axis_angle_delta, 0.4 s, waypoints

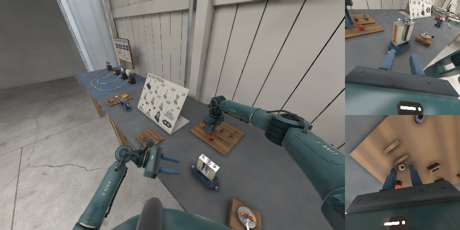R 596 -326 27, 0 -1 -100, 22 -98 1, 34. L 359 -62 94, -17 -93 -34, -98 19 -2, 40. Base. Camera 115 -12 546, 79 -11 -60, -14 -99 0

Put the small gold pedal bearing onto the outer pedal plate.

right position: 0.0 0.0 -0.9; rotation: 0.89 -0.43 -0.11 0.5
left position: 0.0 0.0 0.0
